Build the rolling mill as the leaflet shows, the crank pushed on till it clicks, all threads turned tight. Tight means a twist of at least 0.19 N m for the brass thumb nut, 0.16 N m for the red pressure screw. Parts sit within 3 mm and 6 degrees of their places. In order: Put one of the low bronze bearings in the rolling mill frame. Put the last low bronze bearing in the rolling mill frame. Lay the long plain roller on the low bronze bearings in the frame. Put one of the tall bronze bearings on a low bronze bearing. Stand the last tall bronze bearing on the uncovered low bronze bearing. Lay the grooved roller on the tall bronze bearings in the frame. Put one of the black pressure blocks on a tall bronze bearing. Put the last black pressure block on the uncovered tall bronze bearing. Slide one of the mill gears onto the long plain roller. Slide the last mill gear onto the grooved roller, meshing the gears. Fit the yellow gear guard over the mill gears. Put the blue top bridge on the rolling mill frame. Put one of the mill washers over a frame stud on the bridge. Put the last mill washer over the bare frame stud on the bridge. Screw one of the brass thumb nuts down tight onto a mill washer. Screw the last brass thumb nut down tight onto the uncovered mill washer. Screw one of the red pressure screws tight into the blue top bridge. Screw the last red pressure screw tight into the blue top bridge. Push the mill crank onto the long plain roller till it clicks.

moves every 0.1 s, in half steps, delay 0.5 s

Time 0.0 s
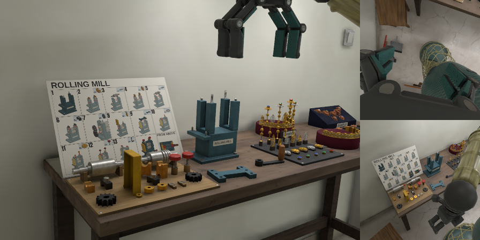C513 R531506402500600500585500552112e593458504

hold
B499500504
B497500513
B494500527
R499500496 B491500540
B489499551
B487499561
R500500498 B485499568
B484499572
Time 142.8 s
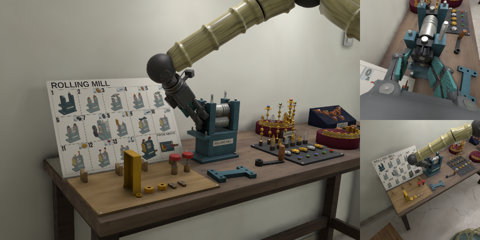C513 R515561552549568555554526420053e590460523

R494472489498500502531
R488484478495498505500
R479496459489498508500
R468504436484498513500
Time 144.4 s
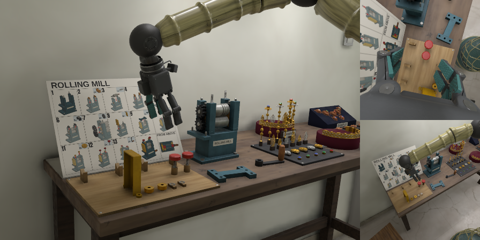C513 R489557507521594526552511415084e587460520

R477526455487498510500
R488528476491500506500
R496524488494500503500
R499518496
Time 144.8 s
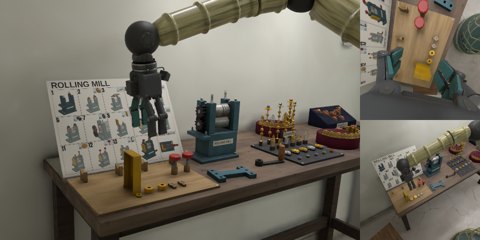C513 R478559485505600507552503415084e583465521

R500510498
R500504500
R500502500
hold
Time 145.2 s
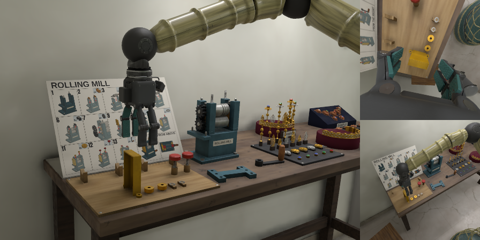C513 R475564479500600500553500415084e581468521

hold
hold
R500508500500500502486
R500520500e495502497
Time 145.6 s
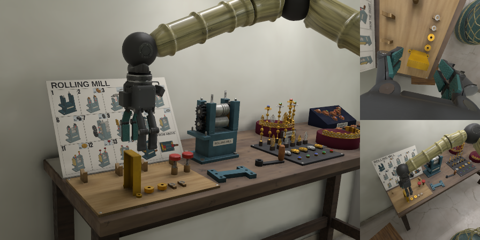C513 R475566478500600500553500415084e581470522

R498532500500498500500
R498534498
R500530498
R502522500
R500514500
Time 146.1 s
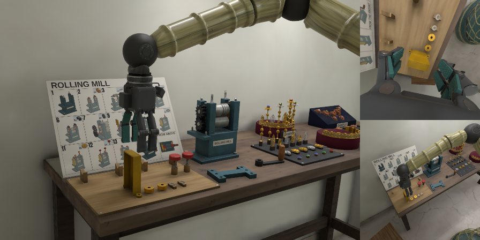C513 R475567478499600500553500415075e581470522

R500508500
hold
hold
hold
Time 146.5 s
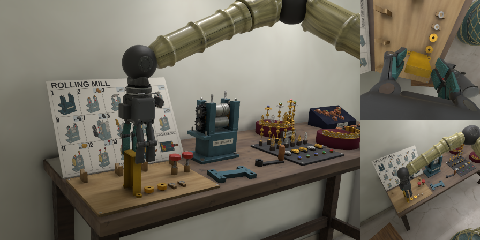C513 R474574478499600500554500416070e579473522

R500500498500500500460
R500500498500500500460
R500498500500500500460
R500498500500500500460
R500500500500500500490
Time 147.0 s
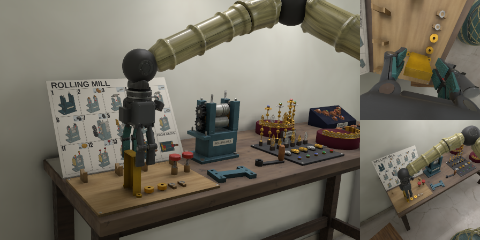C513 R474576478499600500553500416070e578473522

R500500500500500500490
R500498500500500500490
hold
hold
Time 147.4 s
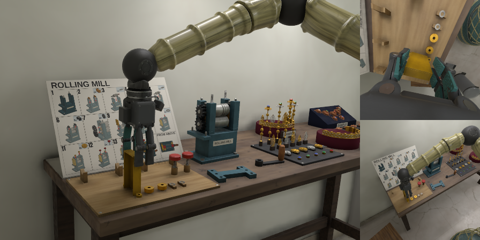C513 R474575478499600500553500416058e578473522

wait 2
R500484498
R502470500500502500500
R505460505500510500500
R506458513500520500500
R511466531500542500500
R517476546500566500500
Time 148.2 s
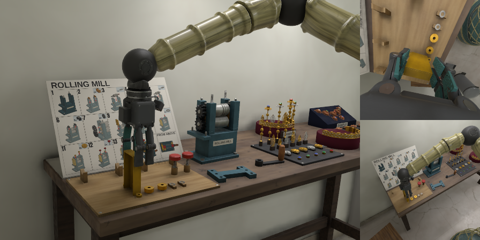C513 R474575479500600500553500416058e578473522

R526478559500584500500
R527474567500596500500e539456502
R530472572500602500500e540452498
R530472572500604498500
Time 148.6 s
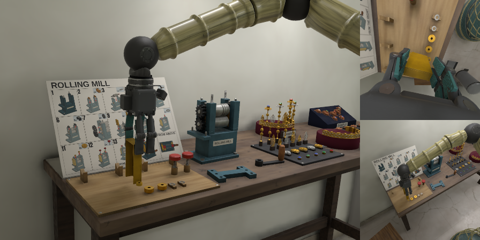C513 R475567481499600500543500410058e581470522

R528472571500604498500
R528472571500604500500
R529472570500604500500
R529472570500602498500e527458481
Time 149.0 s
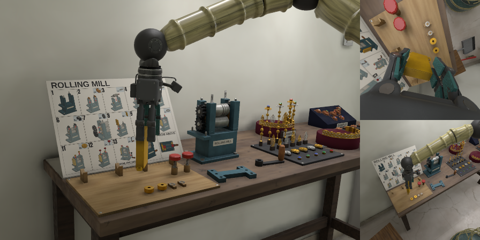C513 R481562494499600500479499402058e589462523

R528472571500602498500
R528472571502604498500
R529472570502604498500
R530474572502602500500
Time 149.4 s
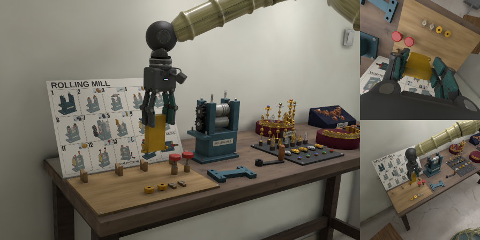C513 R487557510499600499416499446058e597453522

R536478571502594500500e533492515
R544484570500582498500e547510541
R551498565500558498500e546506535
R551506551500536500500e540498520
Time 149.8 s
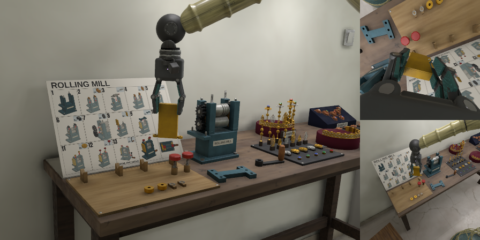C513 R493551526500600499402500521058e603445519

R539506530502518500500
R527504518
R516504512
R509504507500500500500
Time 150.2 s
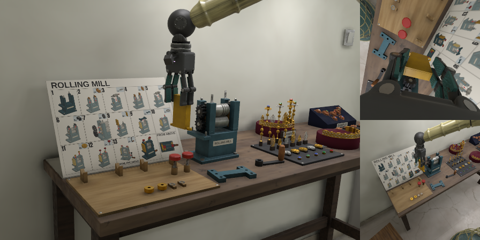C513 R502547541500600499435500576058e610442521

hold
R502498500
hold
hold
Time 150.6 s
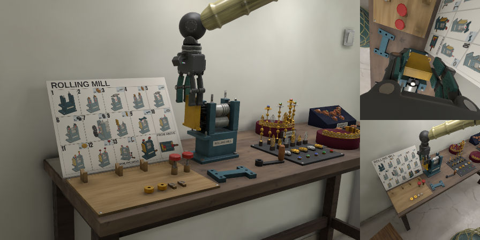C513 R510549548500600500445500583058e617442524

hold
R500498498
hold
hold
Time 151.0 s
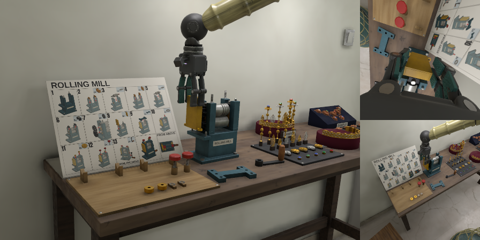C513 R511549549500600500445500583058e618442525

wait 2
R502498500
R504498501
R507500503
R509500503500502498500
R509500503
R509498505
R509500505
R509500505
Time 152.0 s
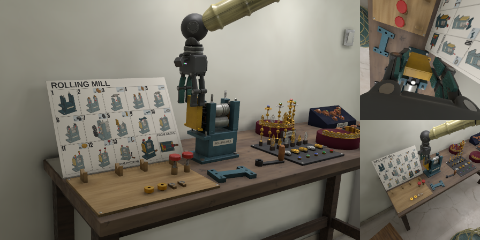C513 R511549549500600500445500583058e619442525

R509500505
R509500505
R511500504502500500500
R509502503
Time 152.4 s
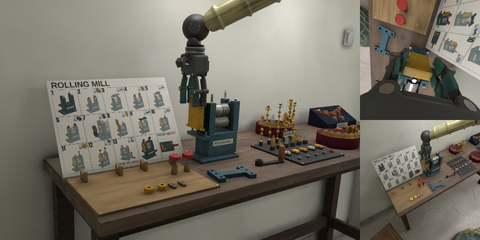C513 R513549550501600500446500584058e620442525

R504504499
R500508500
R500510500
R500508498
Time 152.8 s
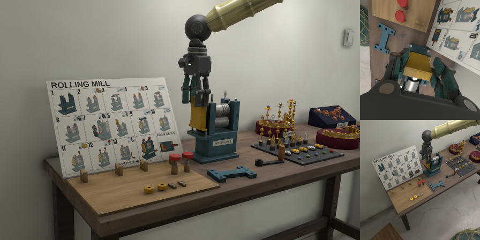C513 R515550551501600500446500584058e621442526

R500508498
R500508498
R500508498
R500506498
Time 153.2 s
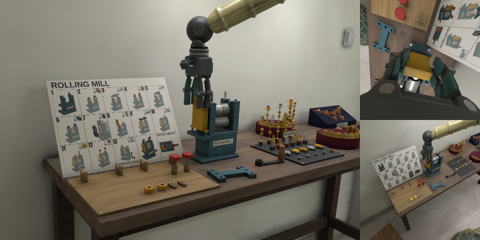C513 R516551552501600501446500584058e622442526

R500504498
R500502498
hold
hold
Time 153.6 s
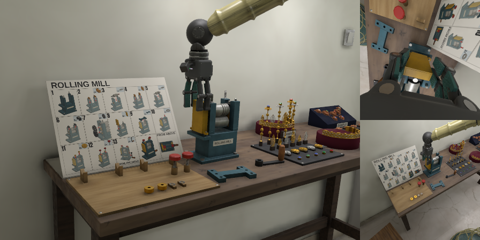C513 R516553552501600501446500584058e621443527

R500500500500500500510
R500500500500500500507
hold
hold
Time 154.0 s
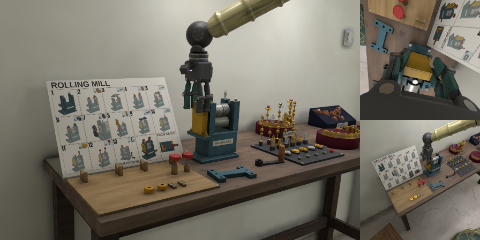C513 R516555552501600501446500584058e621443527

hold
hold
hold
hold
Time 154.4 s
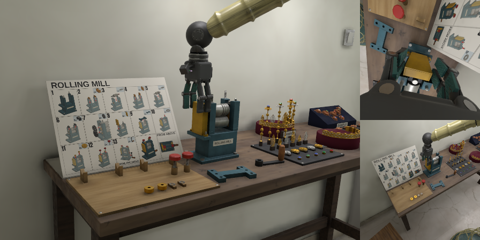C513 R516555552501600501445500584065e620443527

R500486498
R500468498
R502440498
R502420498500500500491
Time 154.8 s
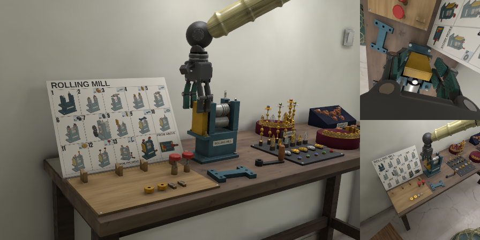C513 R516555552501600501445500584065e620443527

R501416494
R504430489
R511454482500504500500
R524478470500506500500
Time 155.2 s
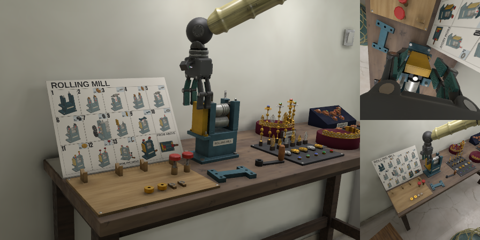C513 R516550552501600501446500584065e621442526

R538500449500508500500
R549516429500510500500
R558522418498510498500
R559526416498510498500
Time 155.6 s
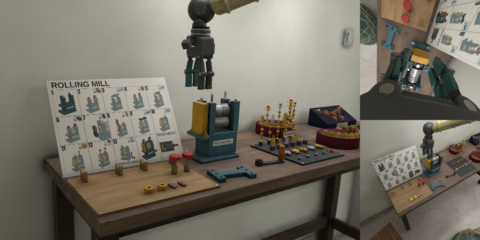C513 R516534550501600501446500584056e626437523

R558538420498512500500
R557550424500512500500
R548564436500510500500
R536580448498506500500
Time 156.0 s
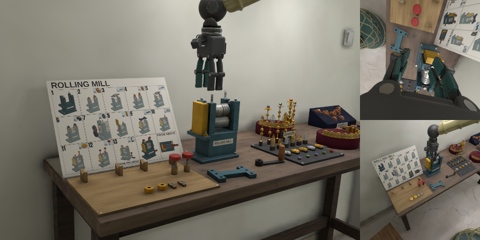C513 R525535538500600501451499587056e633431519

R523594466498504498500
R513604482
R505606491500502500500
R502602498
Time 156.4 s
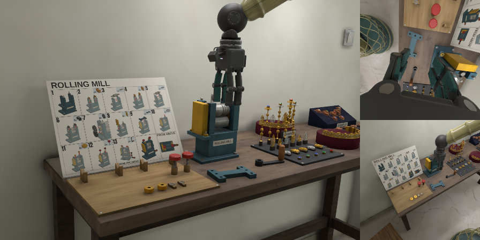C513 R538544522500600501459499591056e640425513

R502588500
R502570500
R500548498
R500532498
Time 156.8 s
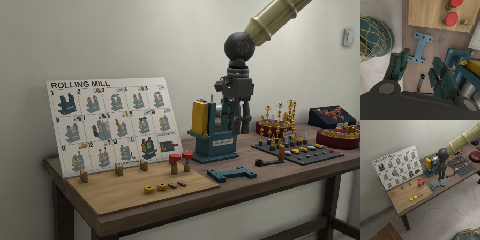C513 R542565515501600500462500592056e633426512

R500518500
R500510500
R500504500
hold
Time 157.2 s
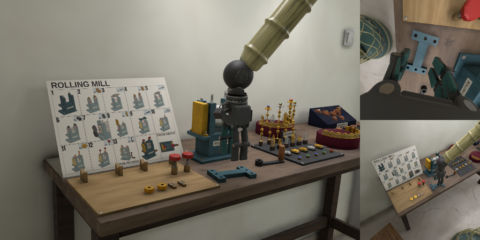C513 R543584515501600500462500593056e619433515

hold
hold
hold
R500508500500498500486
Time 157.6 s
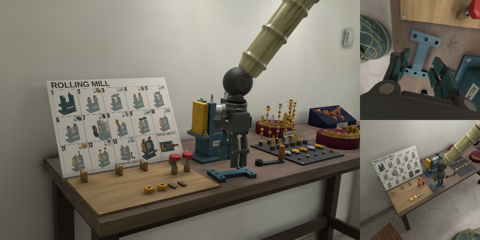C513 R543587515500600500462500592056e616434515

R500520500
R500530500
R502534500
R502530500
R500522500
R500514500
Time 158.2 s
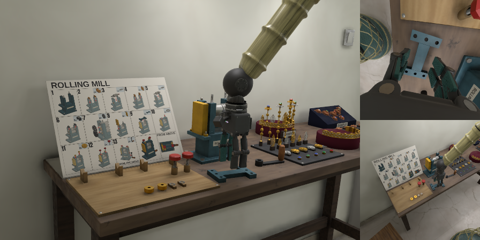C513 R543588515500600500461500592056e616434515

R500506498
R500502498
hold
hold
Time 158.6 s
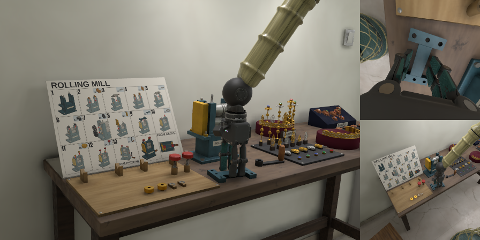C513 R543595515500600500461500592042e611437516

hold
R500498500500500500460
R500498500500500500460
R500500498500500500460
hold
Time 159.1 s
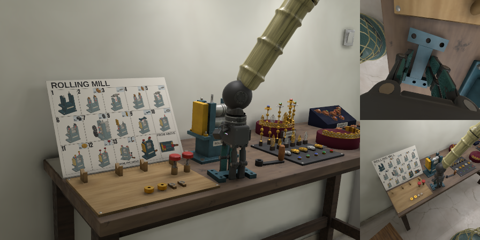C513 R543597515500600500461500592042e609438516

hold
hold
hold
R500500500
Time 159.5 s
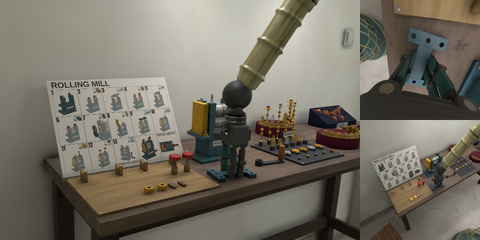C513 R543597515500600500461500592029e610438516

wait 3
R500486498
R500466498
R500432500
R500402500
R500386498
R500384500
R497386509
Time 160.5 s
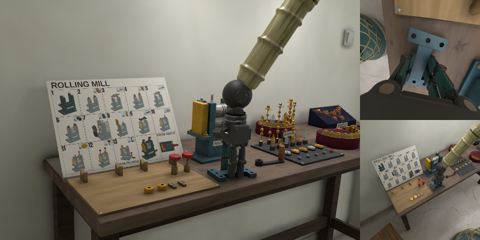C513 R543595515500600500461500592029e610438516

R495386519500498500500
R494392535500496500500
R490400554500494500500
R487412571500492500500
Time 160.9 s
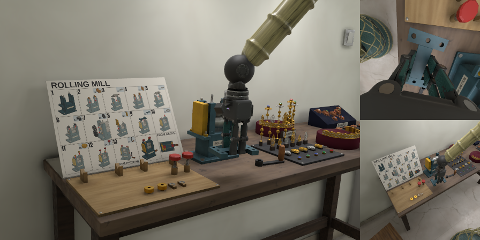C513 R543572515500600500461500592029e627428513

R487424583500492500500
R486434591500492500500
R485440596500490500500
R483444596502490500500
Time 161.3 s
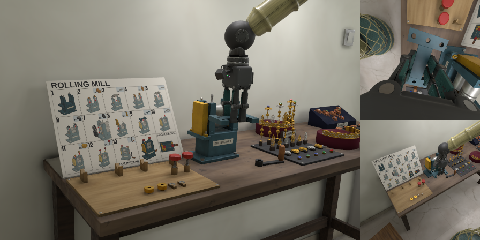C513 R542549523500600500459500591029e642425514

R485448594502490500500
R487462581502492500500
R488482567502494502500
R491510548502494502500
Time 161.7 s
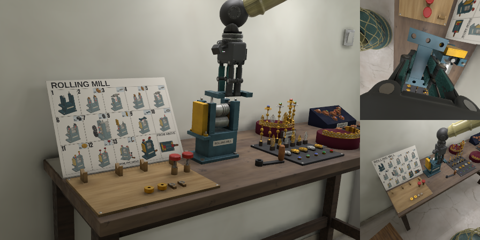C513 R539537539500600499454501589029e646428518

R495528529500496500500
R498534514
R499526506
R500516500
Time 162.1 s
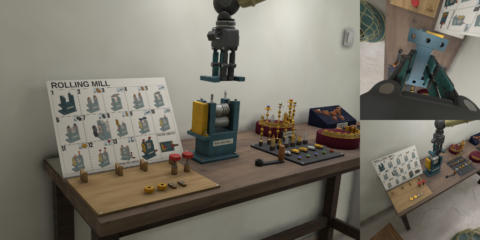C513 R536528558501600500448501585029e646433524

R499506496
R499500496
hold
hold
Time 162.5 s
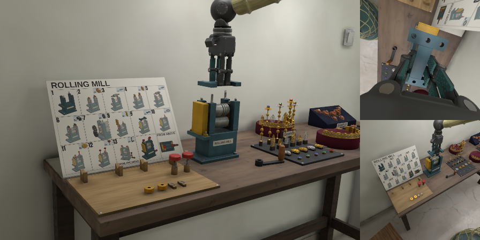C513 R535534565501600500446501584029e644437529

hold
hold
hold
hold
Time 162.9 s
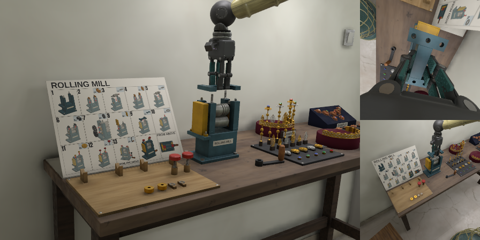C513 R535537565501600500446501584029e643438529

R502496498
R502500500502498502500
R502504500
R502504500
R502506498
R502506498
R502506498
R500504498
R500504498
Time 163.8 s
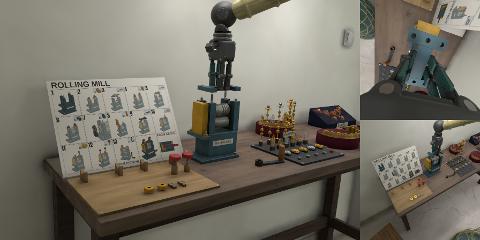C513 R535538565500600501445499584029e643438530

R500506498
R502506498
R502506498
R500504498
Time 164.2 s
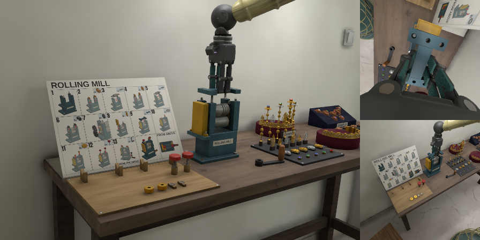C513 R536540565500600501445499584029e643439530

R500506498
R500506498
R502506498
R502504498
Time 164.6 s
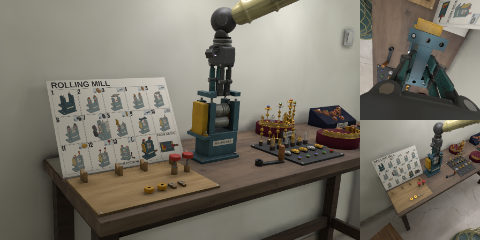C513 R536542565500600501445499583029e642439531

R500502498
R500500498
R500498498
hold
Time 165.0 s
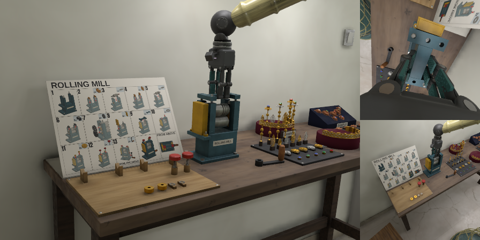C513 R536545565500600501445499583029e642440531

hold
R500500498500500500510
R500500498500500500507
hold
